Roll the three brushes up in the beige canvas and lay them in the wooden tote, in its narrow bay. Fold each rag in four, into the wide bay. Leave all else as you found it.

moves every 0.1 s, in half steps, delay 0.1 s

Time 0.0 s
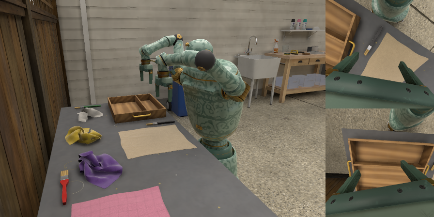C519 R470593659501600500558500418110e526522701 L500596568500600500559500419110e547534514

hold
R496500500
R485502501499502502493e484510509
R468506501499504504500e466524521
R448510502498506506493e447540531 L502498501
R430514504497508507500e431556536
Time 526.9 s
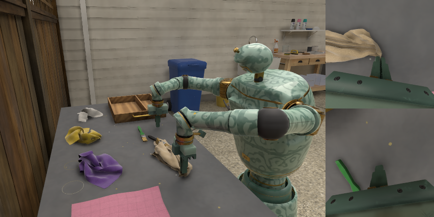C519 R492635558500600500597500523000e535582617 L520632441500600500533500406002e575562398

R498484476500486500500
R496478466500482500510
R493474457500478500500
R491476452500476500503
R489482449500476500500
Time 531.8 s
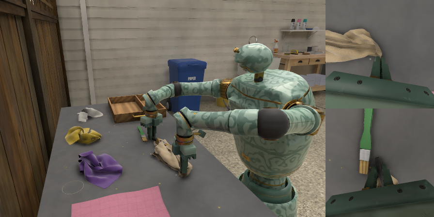C519 R485638526500600500576500565015e519588590 L520632441500600500533500406002e575562398

hold
R500500500500500500493
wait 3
R502498501
R501496503
R500496506500502500500
R499496508500504500500
R498494510500504500500
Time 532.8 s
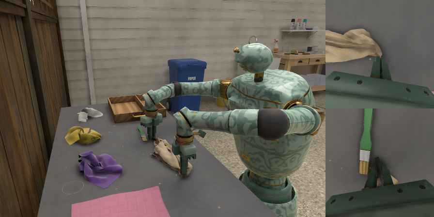C519 R485638526500600500576500565015e519587590 L520632441500600500533500406002e575562398

R498494512500504500500
R498494512500504500500
R496494511500504500500
R496494511500504500500
R498494512500504500500
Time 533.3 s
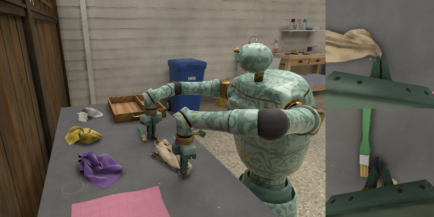C519 R484637529500600500579500561015e520586592 L520632441500600500533500406002e575562398

R498494510500504500500
R498494510500504500500
R498496510500504500500
R498496512500504500500
R498494512500504500500
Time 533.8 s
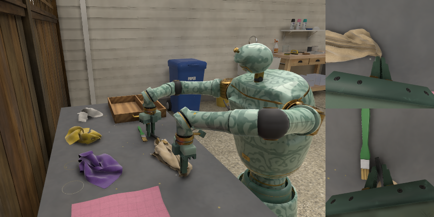C519 R483636532500600500581500559015e520586594 L520632441500600500533500406002e575562398

R496494509500504500500
R496494509500504500500
R498494510500504500500
R498494512499504502500
R498494512499504502500
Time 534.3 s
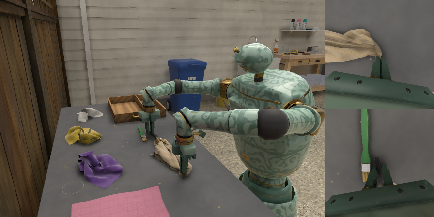C519 R482635534500600500583500556015e521585595 L520632441500600500533500406002e575562398

R498496512500504500500
R498496510500504500500
R498498510500504500500
R498498512500504500500
R498498512500504500500
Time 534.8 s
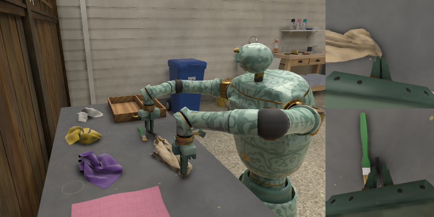C519 R481634537500600500585500553015e522585597 L520632441500600500533500406002e575562398

R498498512500504500500
R498498512500504500500
R498498512500504500500
R496498511500504500500
R496500511500504500500
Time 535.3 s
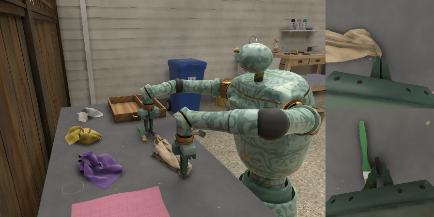C519 R480634540500600500587500549015e523585599 L520632441500600500533500406002e575562398

R498500512500504500500
R498498512500504500500
R498498512500504500500
R498498510502504501500
R498498512502504501500
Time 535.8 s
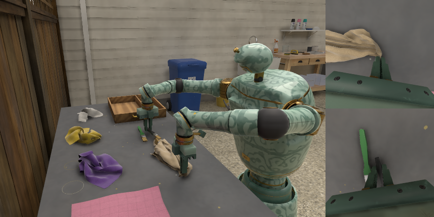C519 R479634543500600500589500546015e523585601 L520632441500600500533500406002e575562398

R498498512500504500500
R498498512
R498500510500504500500
R498500512
R498498512500504500500
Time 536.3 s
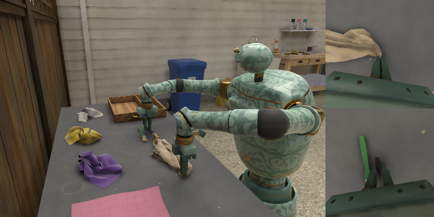C519 R478634546500600500590500543015e524584602 L520632441500600500533500406002e575562398

R496498511
R497498507500504500500
R500498504
R501498503
hold
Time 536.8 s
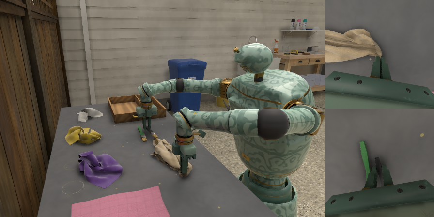C519 R477634548500600500591500541015e525584603 L520632441500600500533500406002e575562398

hold
hold
R500500504500502500500
R496500509499504502500
R493500519499508502500
R492500522500510500500
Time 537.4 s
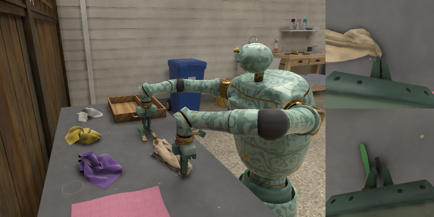C519 R476634550499600500592500539015e525584603 L520632441500600500533500406002e575562398

R491500524500512500500
R491500524500512500500
R492500521500510500500
R494500515500506500500
hold
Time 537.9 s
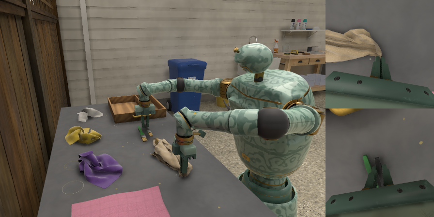C519 R474635555500600500595500530015e526584605 L520632441500600500533500406002e575562398

R501498503
hold
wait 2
R500500500
R500504500
R502506501
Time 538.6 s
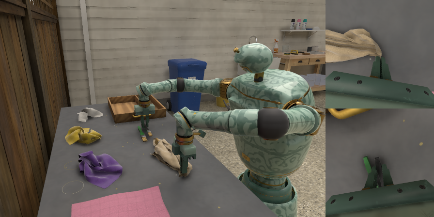C519 R473635556500600500596500529015e526585606 L520632441500600500533500406002e575562398

R502506501
R502508501
R500508500500502500500
R500508500
R502508501
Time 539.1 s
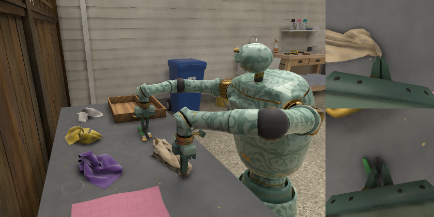C519 R473637556500600500596500529015e526586606 L520632441500600500533500406002e575562398

R502506501
R502504501
hold
hold
R502500501
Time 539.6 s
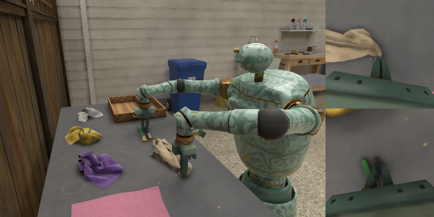C519 R474638556500600500596500529015e527586606 L520632441500600500533500406002e575562398

R502496501498500499510
R502488501498500499507
R502476501
R503464499
R505458493
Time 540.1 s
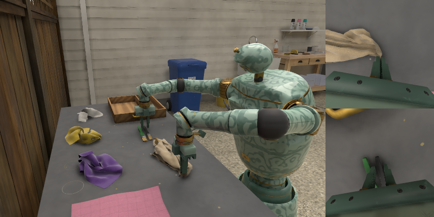C519 R474635556500600499596500529022e527585606 L520632441500600500533500406002e575562398

R510462478500498500500
R517470460500498500503
R526480437501498498500
R533486423501498498500
R536488415500496500500
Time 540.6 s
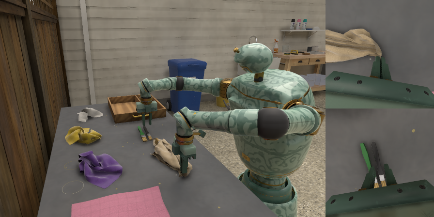C519 R478628546500600500595500530025e524581603 L520632441500600500533500406002e575562398

R539490414
R537490413500498500500
R536490415500498500503
R533494423498496499500
R528498431
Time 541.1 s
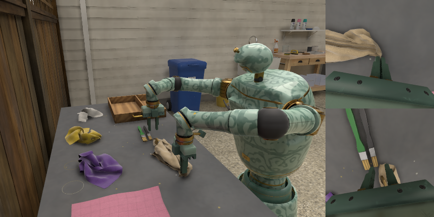C519 R488625524500600500595500532028e519579591 L520632441500600500533500406002e575562398

R524504443
R518508453500500500500
R511508470
R507506481
hold
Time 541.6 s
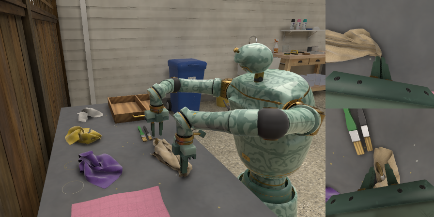C519 R493627512500600500594500533028e515579580 L520632441500600500533500406002e575562398

hold
R502498501
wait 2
R501502496498498506500
R502508494496494509496
R504512491496492516500
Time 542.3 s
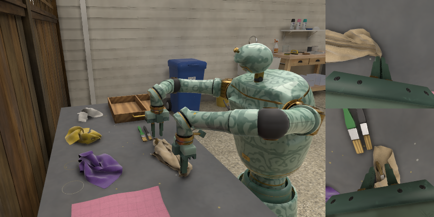C519 R493628511498600499594503534028e516580581 L520632441500600500533500406002e575562398

R502516488495490519500
R502516490496494516500
R500516496497496507500
R500514500
R500514500
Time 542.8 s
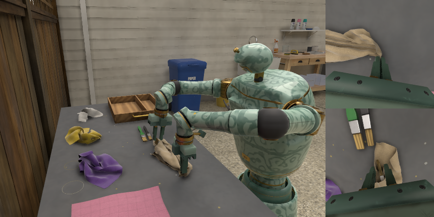C519 R493632509487599495591514539024e516583582 L520632441500600500533500406002e575562398

R500510500
R500508500
hold
R500500500
hold
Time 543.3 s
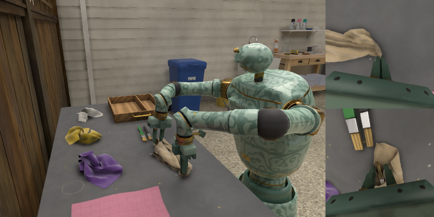C519 R493634509487599495591514539024e516585582 L520632441500600500533500406002e575562398

hold
R502498501500500500492
hold
R502498501500500500493
hold
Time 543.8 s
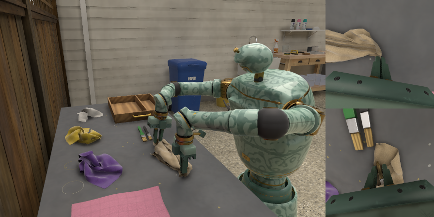C519 R493634509487599495591514539008e516585582 L520632441500600500533500406002e575562398

R500500500500500500497
hold
hold
hold
R502498501502500501497
R501498503
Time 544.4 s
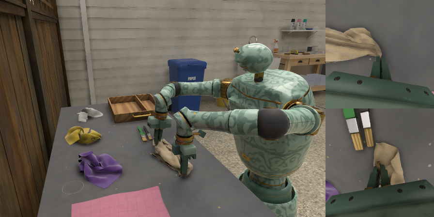C519 R492634509487599495591514539007e516585582 L520632441500600500533500406002e575562398

R500498504499502502500
R502498507
R500498511500502500500
R500496511500504500500
R500496511500504500500
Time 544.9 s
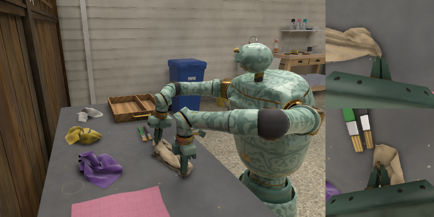C519 R492634510487599495591514538007e516585583 L520632441500600500533500406002e575562398

R500496511500504500500
R499496513
R499494513500504500500
R499494513
R501496513500504500500
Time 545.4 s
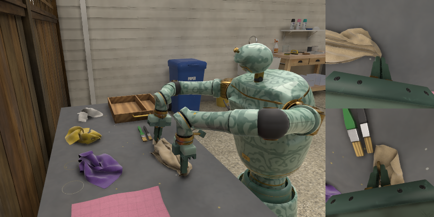C519 R492633513487599496593514535007e517584586 L520632441500600500533500406002e575562398

R502496511
R500496511498504499500
R500496511
R499496513500504500500
R499496513
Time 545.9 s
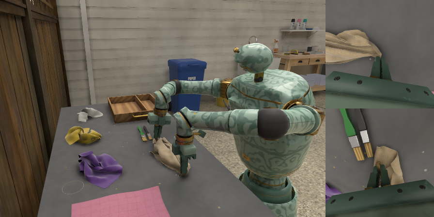C519 R492633516487599495594514532007e518584588 L520632441500600500533500406002e575562398

R499496513500504500500
R500496511
R500496511500502500500
R500496511500502500500
R501498513
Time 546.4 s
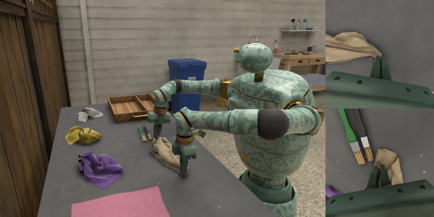C519 R491632519486599496594514530007e519583591 L520632441500600500533500406002e575562398

R501498513498502499500
R499498513
R500498511500502500500
R500498511
R499498513500502500500
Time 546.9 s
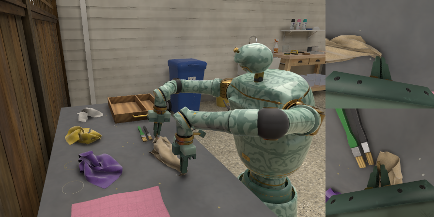C519 R491632522487599496595514528007e520583594 L520632441500600500533500406002e575562398

R499498513
R501498513500502500500
R501498513
R499498513
R500498511500502500500
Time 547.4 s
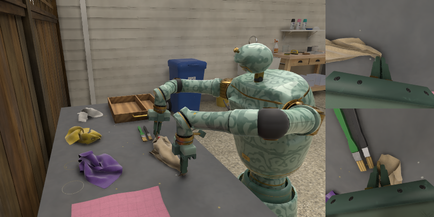C519 R491632525487599496595514527007e521583596 L520632441500600500533500406002e575562398

R500498511
R500498511
R499498513500502500500
R501498513
R501498513
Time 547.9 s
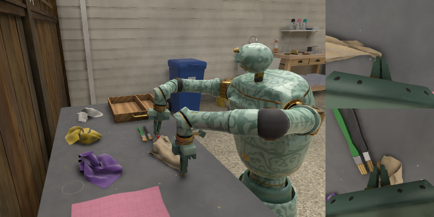C519 R491632528487599496596514525007e522583598 L520632441500600500533500406002e575562398

R499498513498502499500
R499498513
R499498513499502502500
R499498513
R499498513500502500500
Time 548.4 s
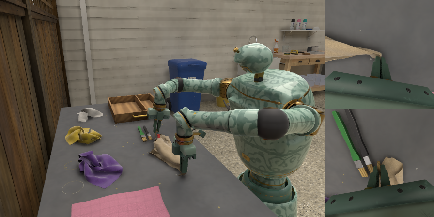C519 R490632532486599496596514524007e524583602 L520632442500600500533500406002e575562398

R499498513
R499498513
R500498511
R500498506502502501500
hold
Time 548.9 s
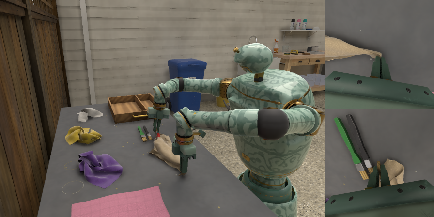C519 R490631534487599495596514523007e525583603 L520632442500600500533500406002e575562398

hold
R501498503
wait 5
R500498504
R500498506
R499498508
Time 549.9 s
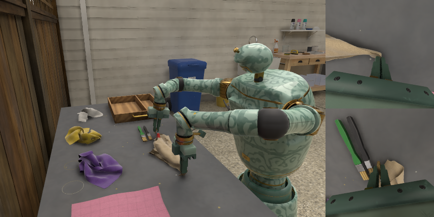C519 R490631535486599496596514523007e525583604 L520632442500600500533500406002e575562398

R498500510
R498500512
R499498515
R499498515500500500500
R499498515
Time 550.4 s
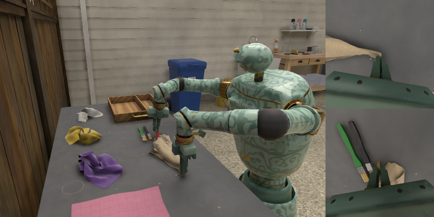C519 R490631537487599496596514523007e526583605 L520632442500600500533500406002e575562398

R497498514
R497498514
R497498514
R497498514
R497498514
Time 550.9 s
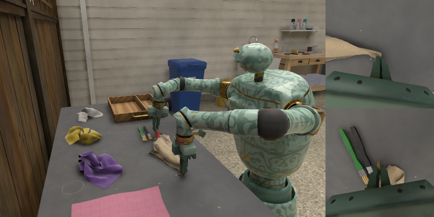C519 R489631540487599496596514523007e527583607 L520632442500600500533500406002e575562398

R499498515
R498498516
R496500516
R496500516
R497498514
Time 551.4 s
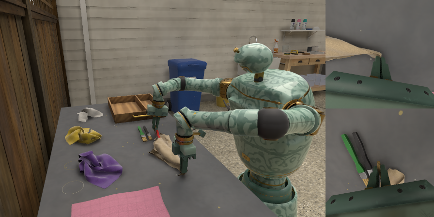C519 R488631543487599495596514523007e529583609 L520632442500600500533500406002e575562398

R497498514
R497498514
R498498516
R498498516500500500500
R499500515
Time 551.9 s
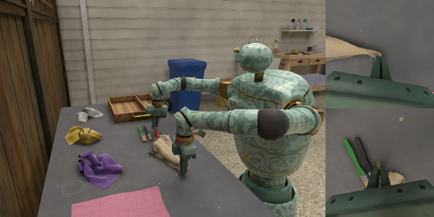C519 R488631546487599495596514523007e531583612 L520632442500600500533500406002e575562398

R497500514
R497498514
R496498516501500503500
R496498516
R500498511
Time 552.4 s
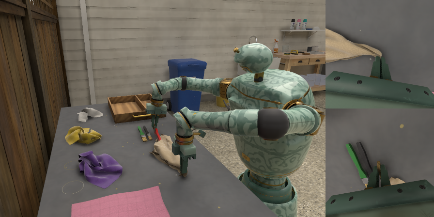C519 R487631549487599495596514524007e532583613 L520632441500600500533500406002e575562398

R500498511
R500500511
R498498512
R498498512
R498498510
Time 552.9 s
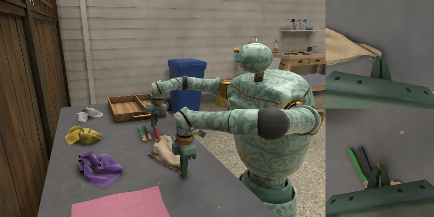C519 R486631552486599495596514524007e533583615 L520632441500600500533500406002e575562398

R500500511
R499498513
R499498513
R498498512
R498500510
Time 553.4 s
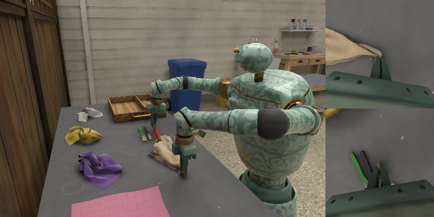C519 R486631555486599495596514524007e535583617 L520632441500600500533500406002e575562398

R499500508
R500498506
hold
R502498501
hold
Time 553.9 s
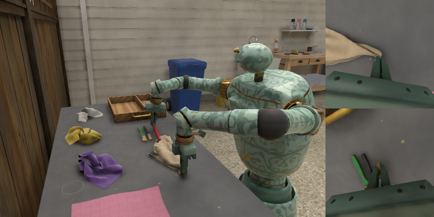C519 R485631557486599495596514524007e536583617 L520632441500600500533500406002e575562398

hold
R499496502500498500500
R494490504499498502500
R486482508499498504500
R479478509498496506500
R470476510498496510500
R461478507496496516500
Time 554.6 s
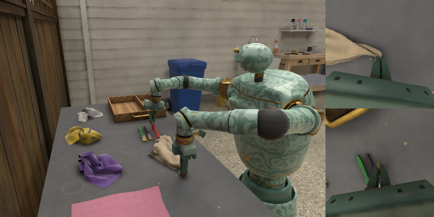C519 R482629558485599494595516526007e536583617 L520632441500600500533500406002e575562398

R450484502494496521500
R440492501495496526500
R435498497493496529500
R430502493491496531500
R427504490490496533500e497510497
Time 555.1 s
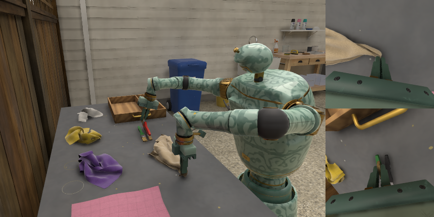C519 R469626558467594489589535528007e536584617 L520632441500600500533500406002e575562398

R429504490492496533500
R434504492492496531500
R443508493492498527500
R457514495494500521500
R470516495497500514500
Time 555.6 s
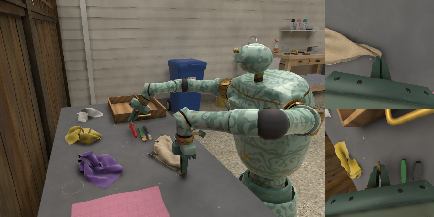C519 R451627556445581481577559526007e534588616 L520632441500600500533500406002e575562398

R484518496497498507500
R494518498
R498512499499500502500
R500506500
R501504498
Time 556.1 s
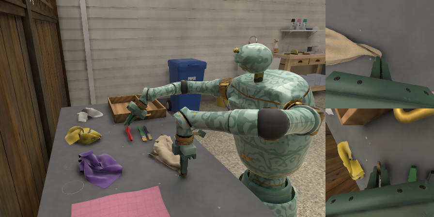C519 R446632555440577479572564526007e534590614 L520632441500600500533500406002e575562398

hold
hold
R502498501
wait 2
R502500501
R502504501
R500504500
